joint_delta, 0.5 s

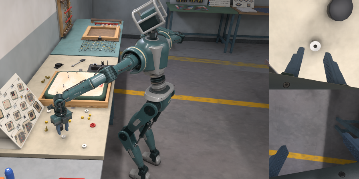R joints 131 103 -116 121 -90 106 -115, 293 -456 186, 0 0 -100, 71 70 0, 110. L joints 38 101 -75 60 119 -64 -61, 207 747 57, 1 0 -100, -26 -97 0, 40. Torso joints 398. Base. Camera -706 1581 1030, 41 -76 -50, -87 -50 4

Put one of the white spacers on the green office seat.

R500499500500500500501500 L496485485494508520498500
